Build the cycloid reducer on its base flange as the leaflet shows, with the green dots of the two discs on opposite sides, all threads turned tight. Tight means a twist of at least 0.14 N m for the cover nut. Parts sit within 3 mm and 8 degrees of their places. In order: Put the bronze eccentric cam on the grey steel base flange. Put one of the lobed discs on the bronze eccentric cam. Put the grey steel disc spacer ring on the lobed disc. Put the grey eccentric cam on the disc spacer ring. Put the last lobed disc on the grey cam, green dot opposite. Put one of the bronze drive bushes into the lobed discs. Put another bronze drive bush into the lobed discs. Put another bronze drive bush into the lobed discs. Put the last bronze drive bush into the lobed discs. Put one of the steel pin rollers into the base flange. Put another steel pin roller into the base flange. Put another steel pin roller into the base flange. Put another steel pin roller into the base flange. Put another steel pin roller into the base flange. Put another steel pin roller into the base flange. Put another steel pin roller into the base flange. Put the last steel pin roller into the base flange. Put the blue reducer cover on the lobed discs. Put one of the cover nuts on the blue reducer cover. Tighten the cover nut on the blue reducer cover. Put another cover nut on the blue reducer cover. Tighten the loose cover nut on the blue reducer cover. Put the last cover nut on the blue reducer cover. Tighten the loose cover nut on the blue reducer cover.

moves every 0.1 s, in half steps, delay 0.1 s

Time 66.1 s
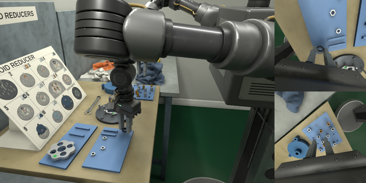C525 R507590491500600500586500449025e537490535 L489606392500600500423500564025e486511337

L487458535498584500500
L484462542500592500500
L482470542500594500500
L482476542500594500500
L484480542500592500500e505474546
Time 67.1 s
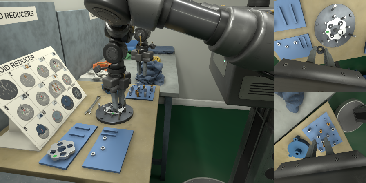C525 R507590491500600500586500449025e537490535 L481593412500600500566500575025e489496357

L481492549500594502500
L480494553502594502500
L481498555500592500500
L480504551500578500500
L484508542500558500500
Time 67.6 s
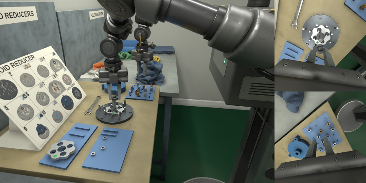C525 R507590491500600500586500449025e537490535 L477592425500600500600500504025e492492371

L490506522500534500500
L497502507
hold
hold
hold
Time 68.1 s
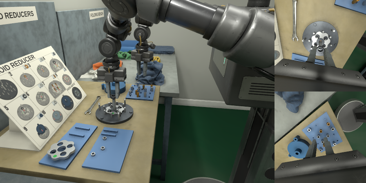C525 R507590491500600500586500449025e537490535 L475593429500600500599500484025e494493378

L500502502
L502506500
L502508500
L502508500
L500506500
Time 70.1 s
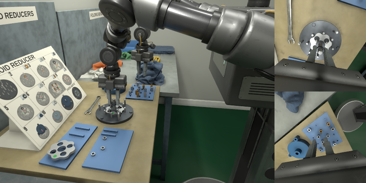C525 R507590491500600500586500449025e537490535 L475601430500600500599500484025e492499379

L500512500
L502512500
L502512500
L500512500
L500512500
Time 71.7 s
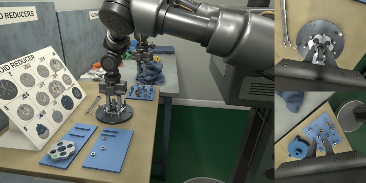C525 R507590491500600500586500449025e537490535 L475607430500600500599500484034e491504380

L500494498
L500484498e504482499
L500472500
L502462500
L502454500
L500448500
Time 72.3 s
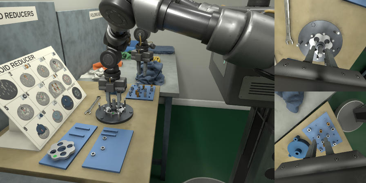C525 R507590491500600500586500449025e537490535 L475603430500600500599500484034e492499379

L490452484500498500540
L474464454500496500540
L458478425500492500540
L446492405502488500540
L440500398502486500534e480512412
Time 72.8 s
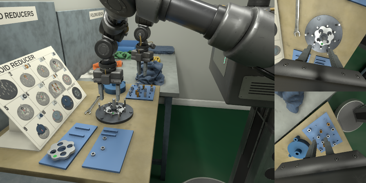C525 R507590491500600500586500449025e537490535 L471592422499600500599501487065e492492371

L442506396500486498500e480522414
L442510398498486498500e483530420
L443512400498484500500e489526427
L443516400500484500500e491532428
L445520401500484500500e493536434
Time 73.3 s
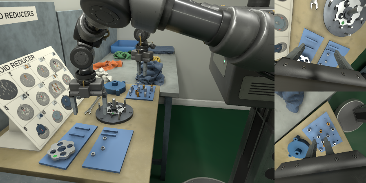C525 R507590491500600500586500449025e537490535 L456594396500600500600500499099e488497350

L445526401500486500500e495536444
L445530403498486502500e495542448
L452532418498490502500e495542464
L464534436500492500500
L477526460
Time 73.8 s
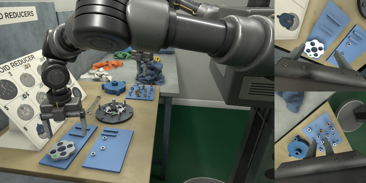C525 R507590491500600500586500449025e537490535 L442600372500600500599500511099e486507336

L490514482
hold
hold
L500498502
hold
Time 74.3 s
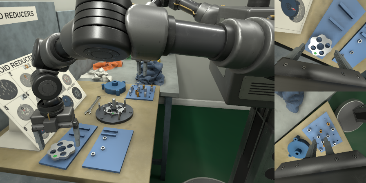C525 R507590491500600500586500449025e537490535 L439604366500600500599500513099e486510334

hold
L500506500
L500514502
L500520502
L500522500
L500518500
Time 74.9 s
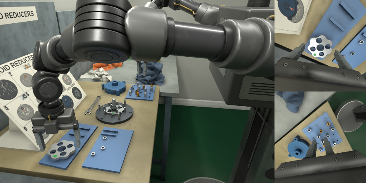C525 R507590491500600500586500449025e537490535 L439606367500600500599500513099e486511335

L502512500
L500506500
hold
L500500500
L502498500498500500474
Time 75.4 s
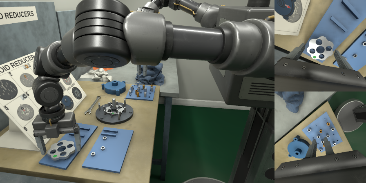C525 R507590491500600500586500449025e537490535 L439609367500600500599500513099e485513335

hold
L500500500
hold
hold
hold
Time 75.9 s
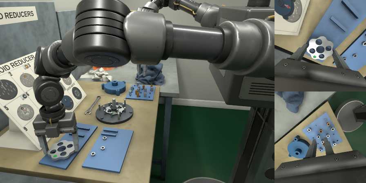C525 R507590491500600500586500449025e537490535 L439609367500600499599500513085e485513335

L500490500
L500480502502496500500
L510462516502474500500
L521452534500450500500
L532448555498426500500
L538456568500410500500
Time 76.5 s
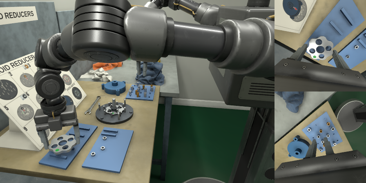C525 R507590491500600500586500449025e537490535 L441603370500600500595500530085e486510335

L539466570500402500500e499486525
L536476566500400500500e500480531
L536478564500400500500e500478539
L535482562500400500500e501482535
L535484560500400500500e501486535
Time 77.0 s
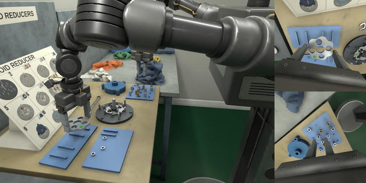C525 R507590491500600500586500449025e537490535 L450595386500600500542500591085e486506341

L534488558500400500500e502484538
L534490558500402500500e502488540
L532490559500400500500e503488542
L535490560500400500500e503492542
L535490562500400500500e505488546
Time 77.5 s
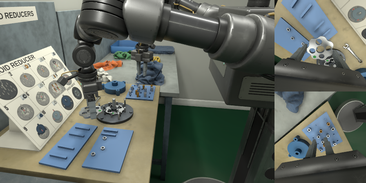C525 R507590491500600500586500449025e537490535 L459593402500600500457500590085e486503351

L538494564500400500500e506494548
L538494568500400500500e507496552
L542496573500400500500e508500558
L542500575500404500500e511500561
L541504571502416500500e510508559
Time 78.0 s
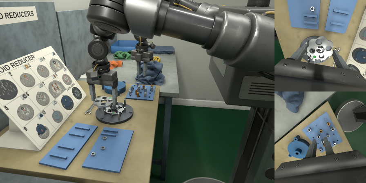C525 R507590491500600500586500449025e537490535 L468591418500600500403500525085e488502364

L534506558502436500500e510506549
L519504533500464500500e508500529
L506502511500486500500
hold
hold
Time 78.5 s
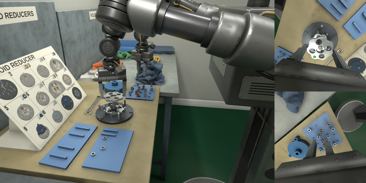C525 R507590491500600500586500449025e537490535 L475593431500600500403500478085e490502375

hold
L502502500
L500508498
L500516498
L500522498
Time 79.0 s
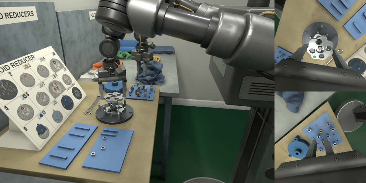C525 R507590491500600500586500449025e537490535 L475594430500600500403500478085e490503374

L500528498
L500532500
L502532500
L502526500
L500516500
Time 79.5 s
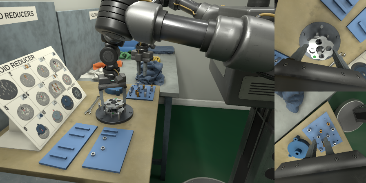C525 R507590491500600500586500449025e537490535 L475601430500600500403500478085e489509375

L500510500
hold
hold
hold
hold
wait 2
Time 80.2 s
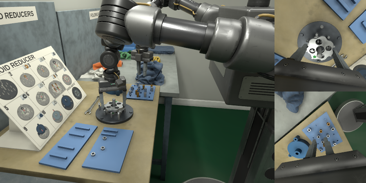C525 R507590491500600500586500449025e537490535 L474604430500600500403500478085e489511375

L502496500
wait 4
L500500500
L502504500
L502508500
L500510500
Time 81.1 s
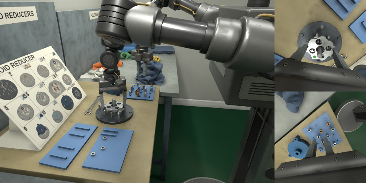C525 R507590491500600500586500449025e537490535 L475604430500600500403500478085e488511375

L500510500
L500510500
L500506500
hold
hold
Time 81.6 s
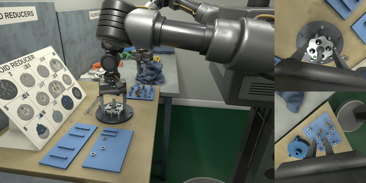C525 R507590491500600500586500449025e537490535 L475607430500600500402500478085e488513376

R492498469 L502498500500500500510
R483500438 L502498500500500500509
R475522409 L500490498
R473546399 L499482496
R479562417e440542425 L500470498
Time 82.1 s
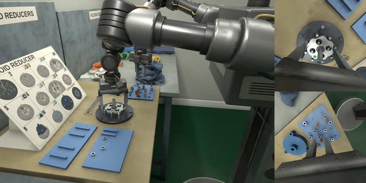C525 R504591481500600500586500449025e531491527 L475606430500600500402500478094e488513376

R485560448 L499460496500500500460
R495538476 L496448472500508500460
L496442442500516500460e498444439
L489446408500524500461e496444409
L487458388500528500500
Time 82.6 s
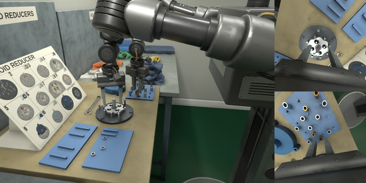C525 R501603468500600500586500449025e521499515 L474596425500600500401500483051e488504369

L485468378500532498500
L485476377500536498500
L485482378498536500500
R500500502 L485484378498536500500e519476396
L485488378500536500500e524480399
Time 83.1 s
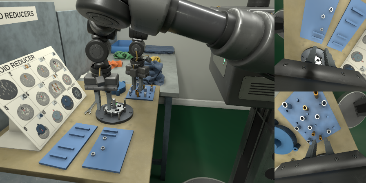C525 R501602468500600500586500449025e521499515 L470588395500600500401500512026e489496340

L485492377500536500500e528486400
L485498377500534500500e531494404
L486500380498530500500
L488504402498522500500
L491508426498516500500
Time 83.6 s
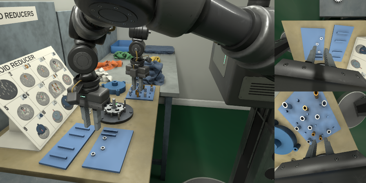C525 R501603468500600500586500449025e521499515 L466586364500600500409500540026e496493315

L494506460
L497502486
hold
hold
hold
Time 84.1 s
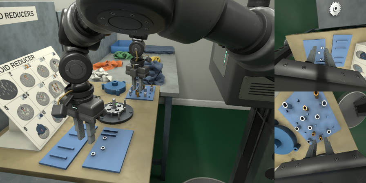C525 R501602468500600500586500449025e521499515 L465587354500600500412500547026e499494308

R502506500
R502514500500500500497
R500518502
R500516502
R500512500
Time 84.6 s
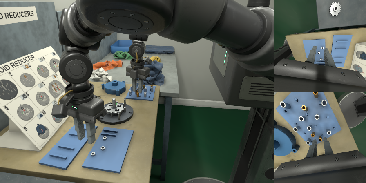C525 R501605468500600500586500449022e521501515 L465587354500600500412500547026e499494308

R500508500
R500504500
hold
R500502500500500500488
hold
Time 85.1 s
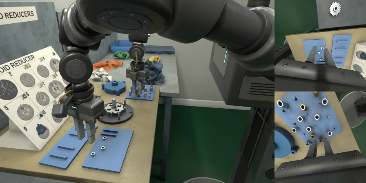C525 R501607468500600500586500449022e520503515 L465587354500600500412500547026e499494308

hold
hold
R500500502500500500497
R500502502
R500506500
hold
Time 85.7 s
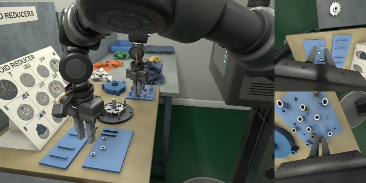C525 R501607468500600500586500449011e520503515 L465587354500600500412500547026e499494308

hold
hold
R500496502
R500486502
R500470500 L500500500
R495462497500500500494
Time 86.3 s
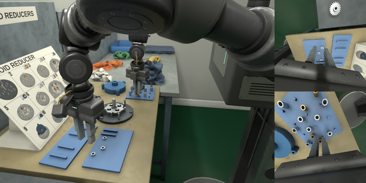C525 R501606468500600500586500449011e520502516 L465587354500600500412500547026e499494308

R470464482500500500494
R439476463500500500494e484484450
R417490446e473496426
R409496435e468508413
R413494426e470510406
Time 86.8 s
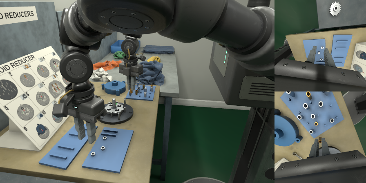C525 R491599462501600500586499449010e518498507 L465587354500600500412500547026e499494308

R419488423
R422482418
R429482414
R444490407
R464502405
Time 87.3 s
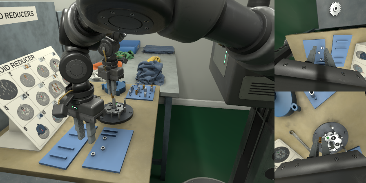C525 R470596442501600500586499449010e512501481 L465587354500600500412500547026e499494308

R499512427
R526516456
R527512484
R512506498
hold
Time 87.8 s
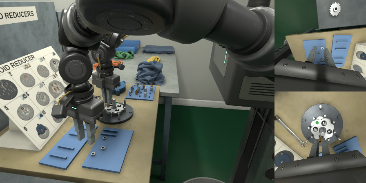C525 R469598426500600500586500449010e511506467 L465587354500600500412500547026e499494308

hold
hold
hold
hold
R502500502
